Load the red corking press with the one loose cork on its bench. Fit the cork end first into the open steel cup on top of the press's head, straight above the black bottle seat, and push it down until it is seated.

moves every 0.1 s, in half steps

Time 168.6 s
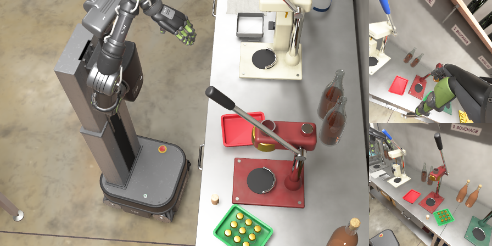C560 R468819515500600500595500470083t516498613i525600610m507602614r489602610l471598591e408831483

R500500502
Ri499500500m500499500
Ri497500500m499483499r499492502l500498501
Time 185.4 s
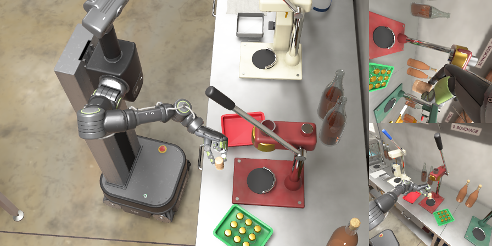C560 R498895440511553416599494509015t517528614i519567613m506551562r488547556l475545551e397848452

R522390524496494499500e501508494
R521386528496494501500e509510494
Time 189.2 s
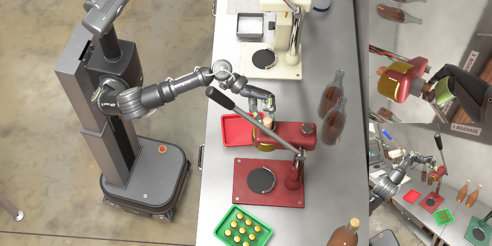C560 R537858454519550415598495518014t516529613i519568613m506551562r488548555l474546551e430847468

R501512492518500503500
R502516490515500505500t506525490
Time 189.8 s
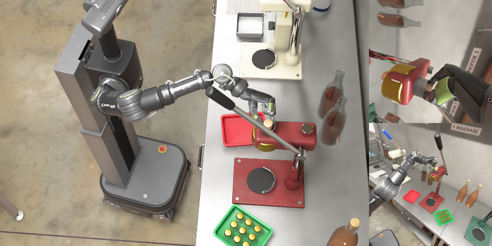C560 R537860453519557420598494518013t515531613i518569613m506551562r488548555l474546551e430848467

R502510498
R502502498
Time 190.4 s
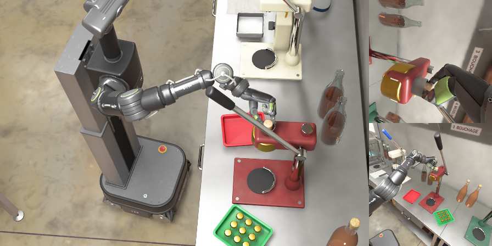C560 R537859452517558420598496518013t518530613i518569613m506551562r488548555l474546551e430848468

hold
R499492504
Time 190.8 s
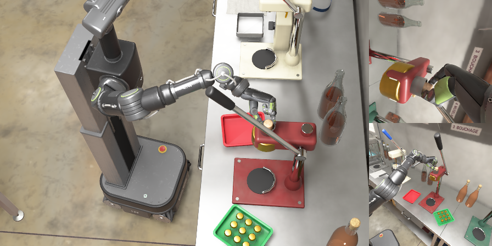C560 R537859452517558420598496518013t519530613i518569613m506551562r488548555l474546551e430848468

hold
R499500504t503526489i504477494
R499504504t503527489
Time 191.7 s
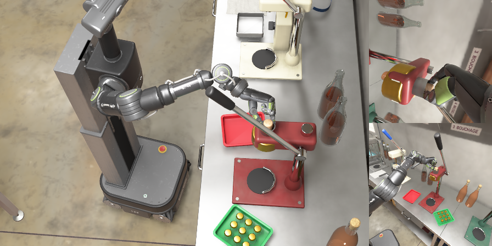C560 R537860453519557420598494518013t515531613i519570613m506551562r488548555l474546551e430848467

hold
hold
R504512499e503508494
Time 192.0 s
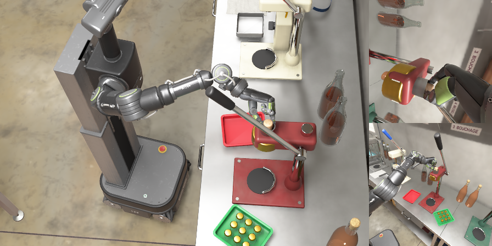C560 R537860453519557420598494518013t515531613i519570613m506551562r488548555l474546551e430848467

R502506498
R502502498
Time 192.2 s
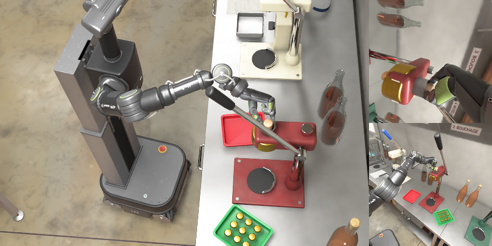C560 R537860453518557420598494518013t515531613i519570613m506551562r488548555l474546551e430848466

R502498498t506520493i502482496
R502498500t501507498i500494499
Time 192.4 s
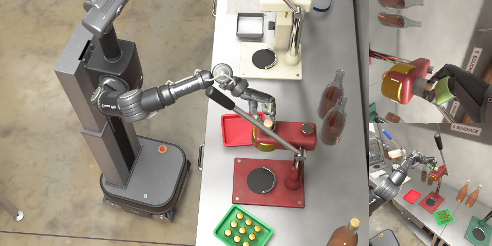C560 R537859453518558420598495518013t516531613i519570613m506551562r488548555l474546551e430848467

Rt499500500i500501500
Rt499499500i500502500
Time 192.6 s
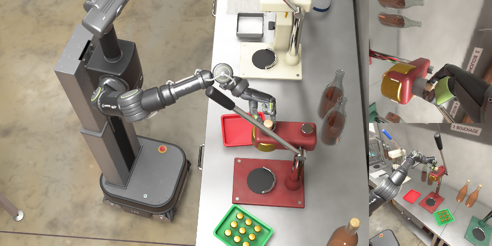C560 R537859453518558420598495518015t516530613i519570613m506551562r488548555l474546551e430848467

Rt499499500
Rt499498499i499502500
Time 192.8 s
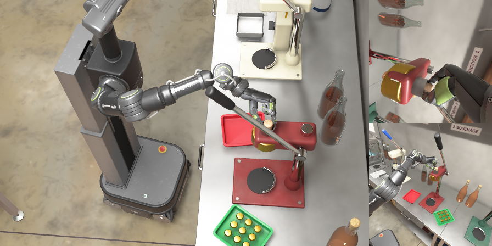C560 R537859453518558420598495518017t515528613i519572613m506551562r488548555l474546551e430848467

Rt500495499i499506500m500500501r500500501l500500501
Rt501491500i498509500m500500504r500500503
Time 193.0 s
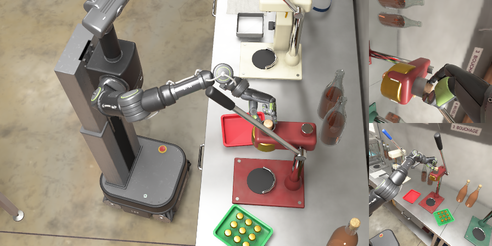C560 R537860452518558420598495518020t515526612i518575613m506551562r488548556l474546551e430848467

Ri499506500r500499504l500499504
Rt501496501i499503500m500499506r500498506l500499503
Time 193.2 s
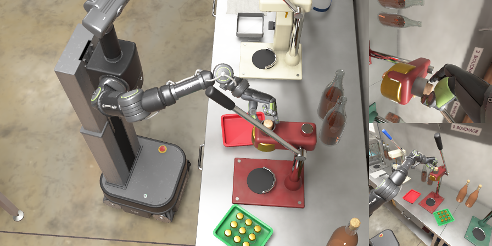C560 R537860452518558420598495518028t516521613i518580613m506551565r488547558l474545553e430848467

R497496504t500497501i499502500l500499505
R497488508t500493500i499507499m500501503r500499504
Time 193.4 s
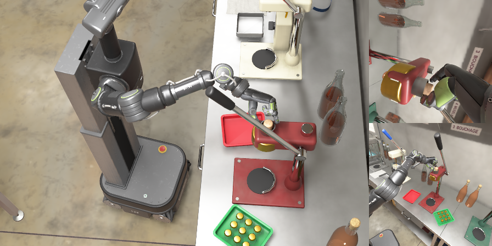C560 R537859452517558420598495518029t516519614i517580613m506550568r488546562l474545555e430848467

R495476515t500488500i499512498m500500502l500499503
R491462525t500486500i499513498m500500502
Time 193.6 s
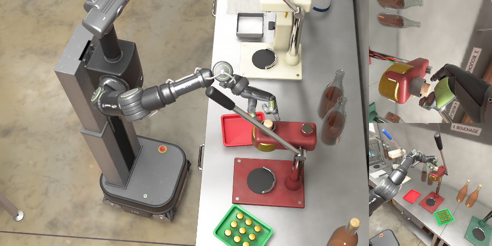C560 R537857454518558420598495518039t516513613i517586612m506550569r488546563l474544557e431848468

R484452534i500511498
R464448540
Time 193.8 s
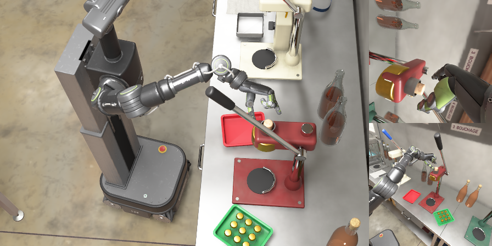C560 R535852457518558420598495518049t516506614i517593611m506550570r488546563l474544558e430846470

R443450545m500500501
R434464539e457480488
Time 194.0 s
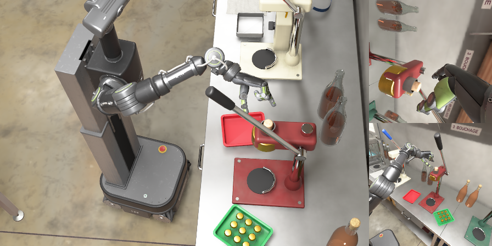C560 R529847461518558420598495518051t516505614i517595611m506550570r488546563l474544558e427843470

R438478529e460488483
R452490520
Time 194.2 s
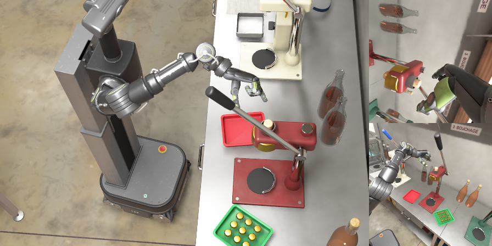C560 R523846464518558420598495519052t516504614i517595611m506550571r488546563l474544558e423842468

R469494513
R484498509
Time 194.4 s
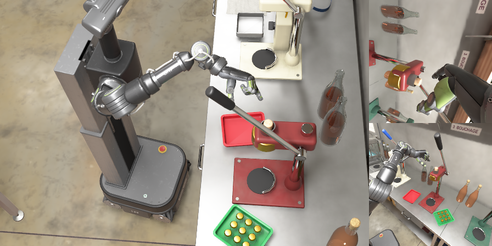C560 R520845465518558420598495518052t516504614i517595611m506550571r488546563l474544558e420841467

hold
R499498504
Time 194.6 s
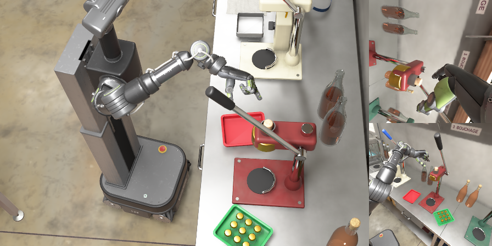C560 R520845465518558420598495518052t516504614i517595611m506550571r488546563l474544558e419841467

hold
hold
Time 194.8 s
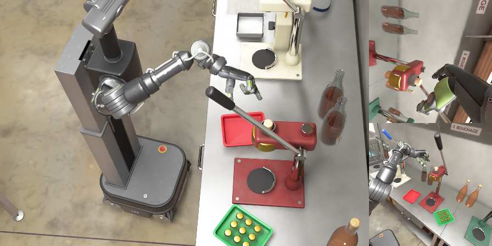C560 R520845465518558420598495518052t516504614i517595611m506550571r488546563l474544558e419841467

hold
hold
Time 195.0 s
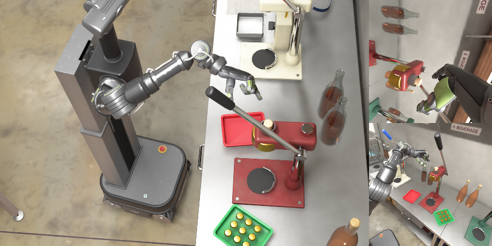C560 R520845465518558420598495518052t516504614i517595611m506550571r488546563l474544558e419841467

R499500504
hold
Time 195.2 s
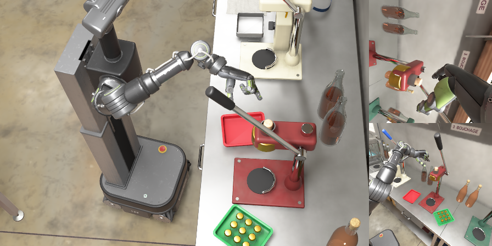C560 R520845465518558420598495518052t516504614i517595611m506550571r488546563l474544558e420841467

hold
hold
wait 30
done
